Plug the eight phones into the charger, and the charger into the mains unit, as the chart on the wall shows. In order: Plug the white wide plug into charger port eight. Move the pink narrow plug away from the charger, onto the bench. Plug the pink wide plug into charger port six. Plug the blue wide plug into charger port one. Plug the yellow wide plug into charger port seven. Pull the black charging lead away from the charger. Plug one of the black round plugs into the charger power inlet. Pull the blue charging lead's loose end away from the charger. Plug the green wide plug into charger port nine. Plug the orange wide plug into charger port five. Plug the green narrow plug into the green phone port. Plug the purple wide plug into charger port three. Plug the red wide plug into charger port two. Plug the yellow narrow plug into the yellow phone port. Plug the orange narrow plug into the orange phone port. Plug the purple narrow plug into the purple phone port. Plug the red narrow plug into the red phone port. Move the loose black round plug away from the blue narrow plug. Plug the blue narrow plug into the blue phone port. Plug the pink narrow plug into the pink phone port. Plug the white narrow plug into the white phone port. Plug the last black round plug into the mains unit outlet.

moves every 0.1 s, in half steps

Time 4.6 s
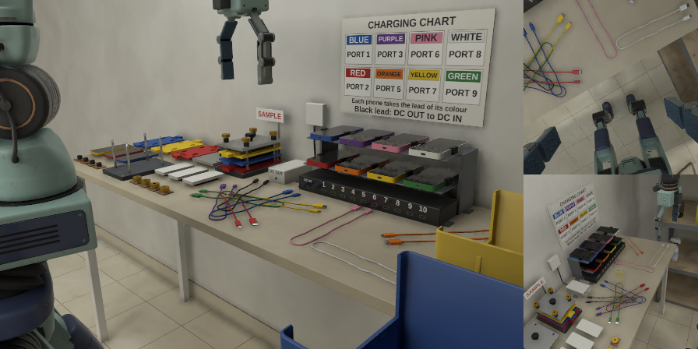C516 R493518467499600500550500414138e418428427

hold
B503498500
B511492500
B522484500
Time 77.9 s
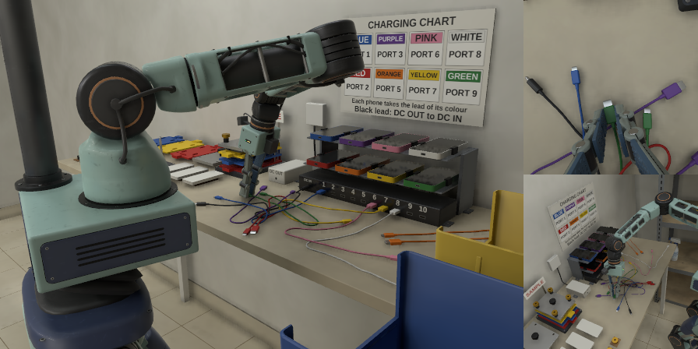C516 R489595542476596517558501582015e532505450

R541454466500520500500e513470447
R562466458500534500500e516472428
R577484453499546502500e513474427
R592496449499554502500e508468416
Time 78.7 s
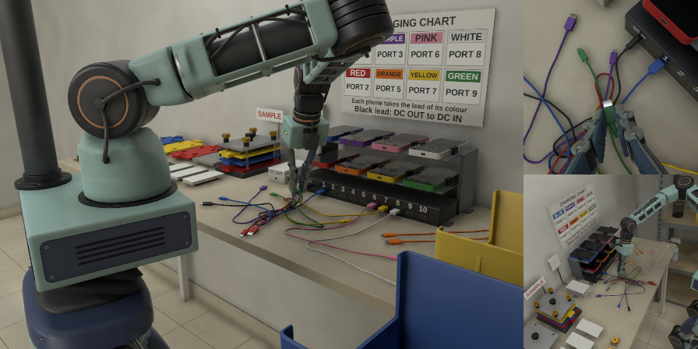C516 R524587521492596528597501524015e535492418

R605500439498562499500e489474445
R606500438498562499500e488474453
R606500438499562497500e486476461
R606500438499560497500
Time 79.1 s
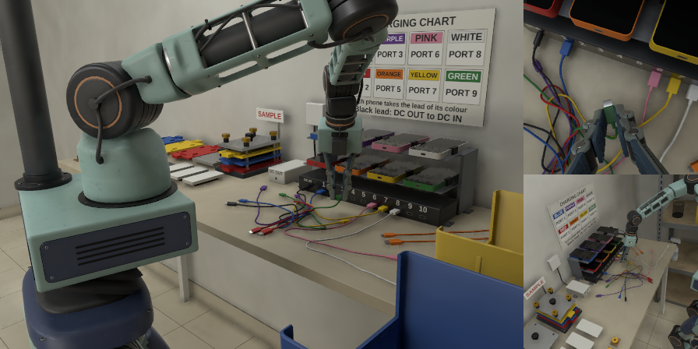C516 R548588507506596528597501476015e532487407

R600500441499558497500
R589504447499556497500e494486489
R572508455498548499500
R560520463498536499500
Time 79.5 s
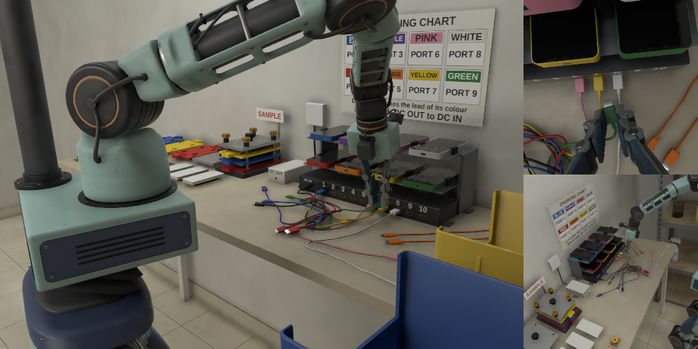C516 R567588495517596522579501439015e531484404

R549532473499526497500
R538530488501514498500
R527518503501506498500
R522512510
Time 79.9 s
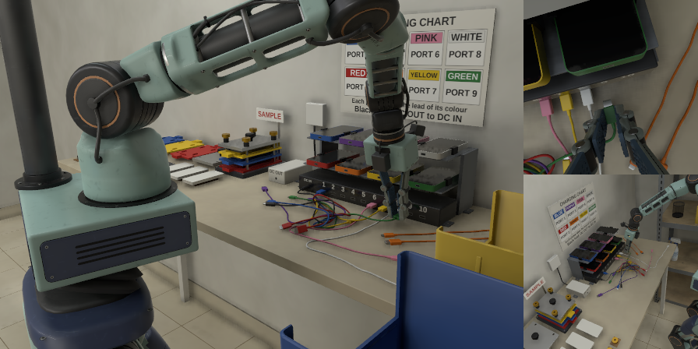C516 R576594492520596520570500429015e533487406

R518508514
R509504508
hold
R500500500
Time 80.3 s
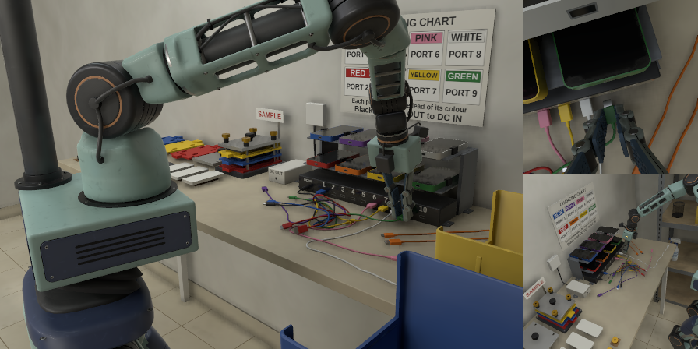C516 R578595494520596520570500429015e534489408

hold
hold
hold
R502498501500500496500
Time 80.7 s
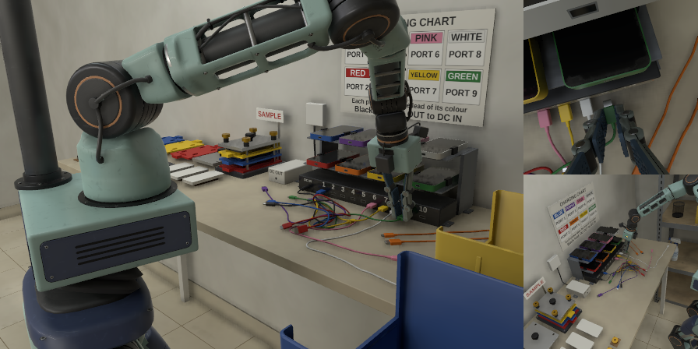C516 R578595494521596520570499429015e534489408

R502498501501500494500
R501498503501500492500e496494498
R501498503501500492500
R503498503
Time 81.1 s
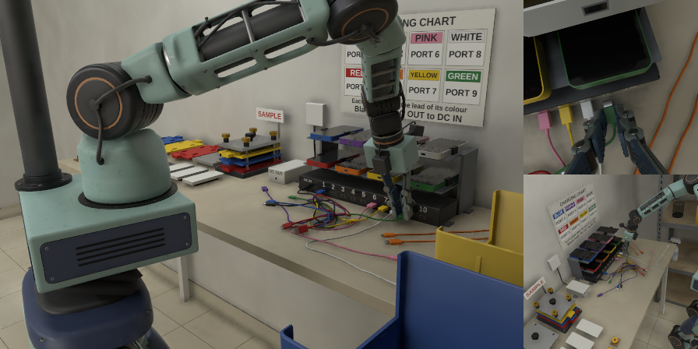C516 R579595495526594521570496429015e533487408

R505500502499500497500
R507502505
R508500508
R509500508
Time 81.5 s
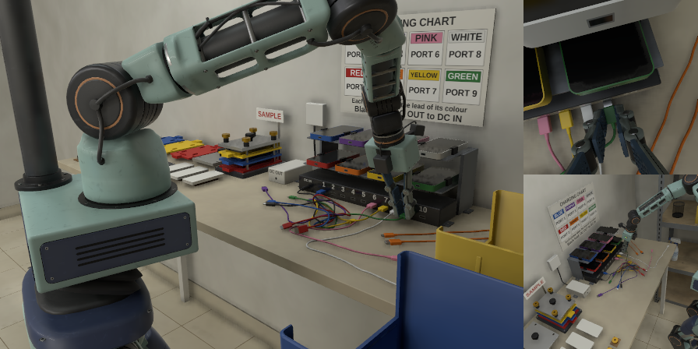C516 R580595496527594520570495429015e533487410

R510500511
R513500515
R516500518503500499500
R515500515
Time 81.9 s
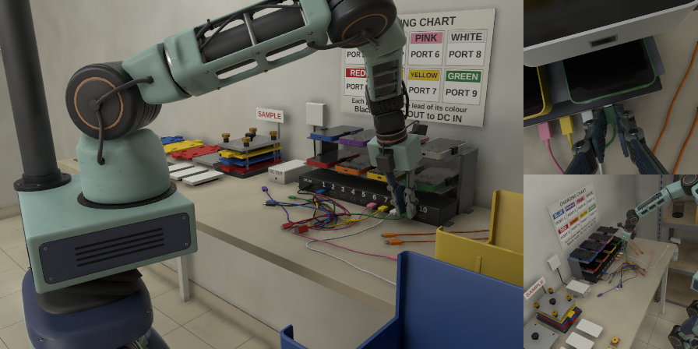C516 R582595497526595519569495428015e534489411

hold
R506500507
R501500503
R500500500
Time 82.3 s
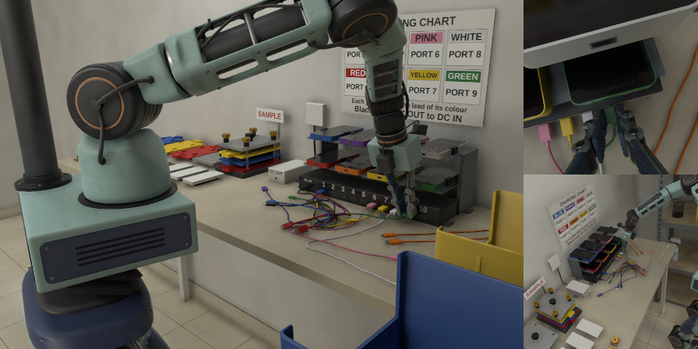C516 R582595497527594520570495428015e534488411

R496498498
hold
hold
R496498498500500500510
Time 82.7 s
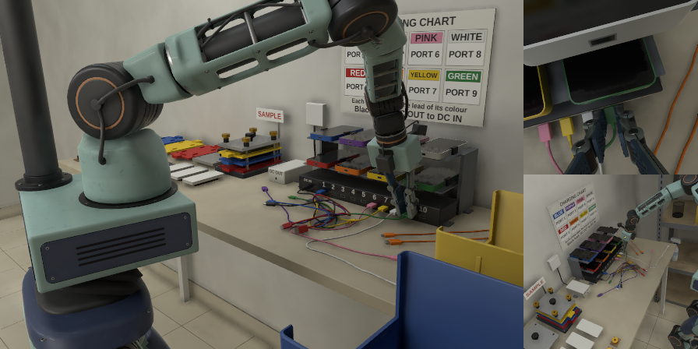C516 R582595497527594520570495428015e533488411

R496498498500500500507
hold
hold
R500498500
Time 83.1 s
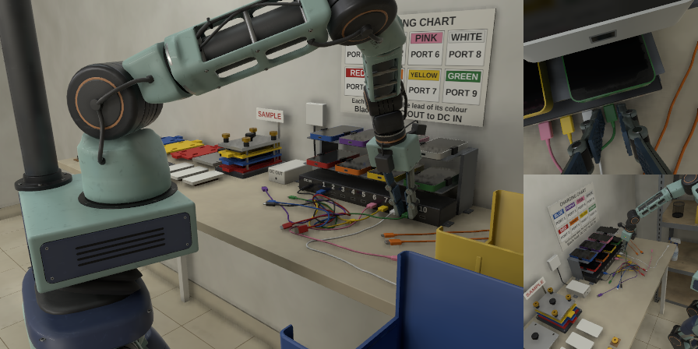C516 R581595497527594520570495428022e533487411

R497486497
R492474492500496500500e495488482
R491472485500480500500e494494464
R489478480499460502500e495508447
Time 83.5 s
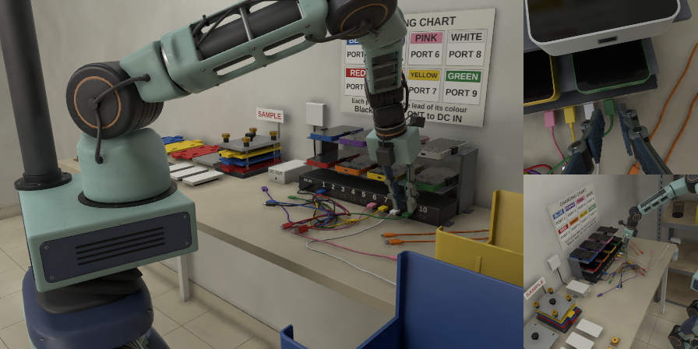C516 R579590494525594523577495436022e532486407

R491484476501444503500e497524437
R492490474501434503500e500540436
R490494474498430504500e503554444
R490498474498426504500
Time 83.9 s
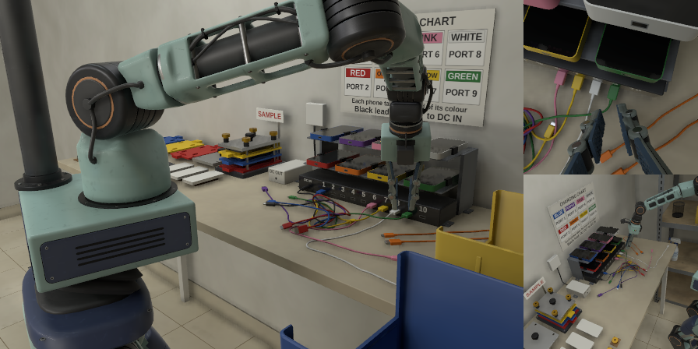C516 R577587489509595532598497481022e532493394

R490500474499426502500
R490502474499428502500
R489502471497428501500e507546494
R489504471497428501500
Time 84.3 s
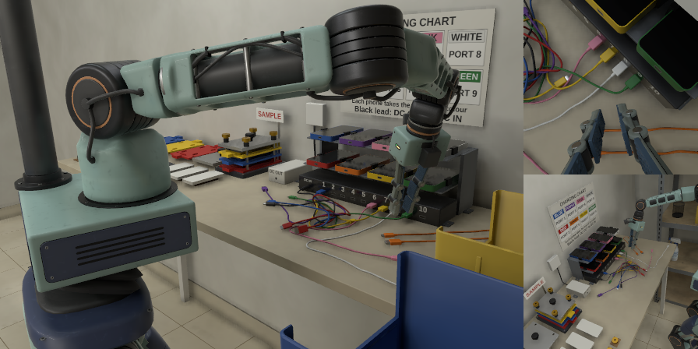C516 R575587483490595531593498536022e533504389

R489504471498428499500
R489502475498428499500
R492502474498428499500e510520526
R492504474498428499500e508520526
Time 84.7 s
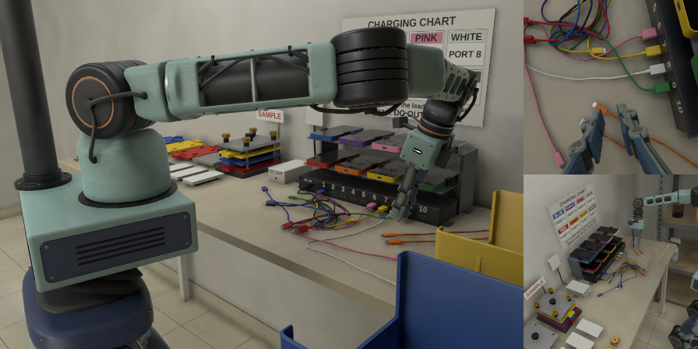C516 R573588477476595521560498580022e535509393

R491504472496428498500e508512527
R491504472496430498500
R490504474498432499500
R491504476497438501500
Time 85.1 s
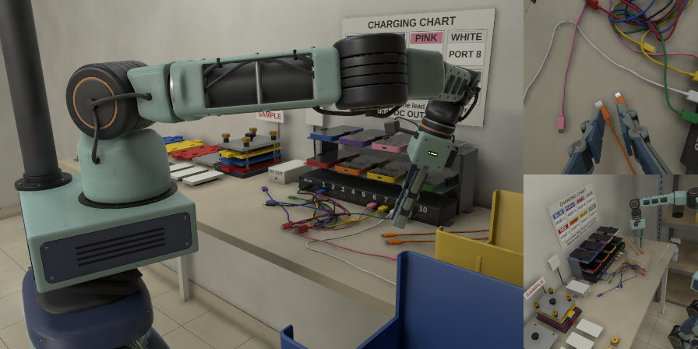C516 R570589471470595505512499599022e537511399

R495502482498454499500
R499500488498472499500e501502507
R499500493498486499500
hold
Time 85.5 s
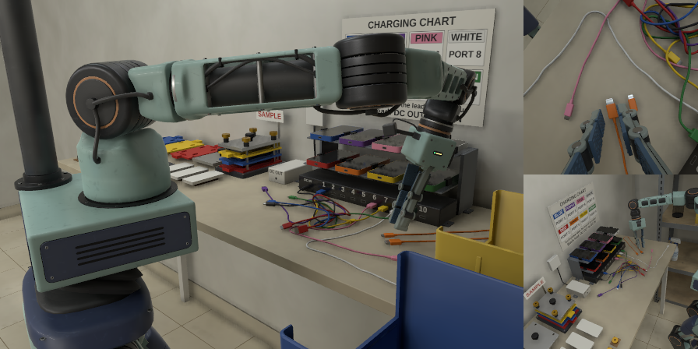C516 R570589468470595498493500600022e537511401

hold
hold
R500512500
R497524501500502500500
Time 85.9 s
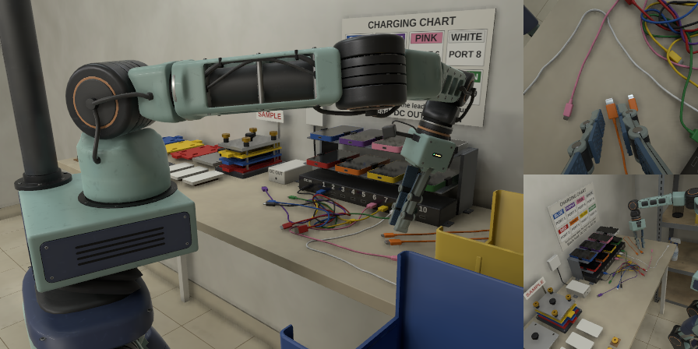C516 R570591468470595498493500600022e537511401

R497530501
R498530499
R500528500
R500522500501502498478
